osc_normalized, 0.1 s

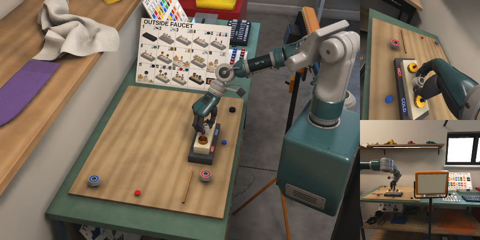R 510 -244 99, -1 0 -100, 33 94 -1, 26, tips 15 24 124, 24 65 125, 6 66 125, -10 44 55, -22 42 51. Base. Camera -121 940 1152, 42 -67 -60, -85 -53 0

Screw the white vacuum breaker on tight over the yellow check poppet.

[0.000, 0.000, 0.003, 0.001, 0.000, 0.321, 0.41, 0.000, 0.000, 0.000, 0.000, 0.000, 0.000, 0.000, 0.000, 0.000, 0.000, 0.000, 0.000, 0.000, 0.000, 0.000, 0.000, 0.000, 0.000]
